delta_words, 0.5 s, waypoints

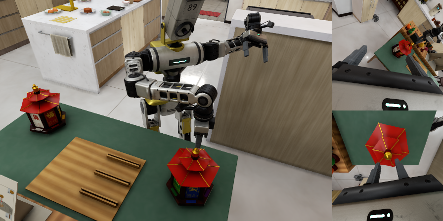R 142 621 586, 0 100 0, 14 0 99, 40. L 447 457 984, -2 59 -81, -92 -32 -21, 110. Base. Camera 953, 2 63 77, 100 -3 0

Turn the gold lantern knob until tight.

R up 24 tipaway 0 L right 0 B500500500
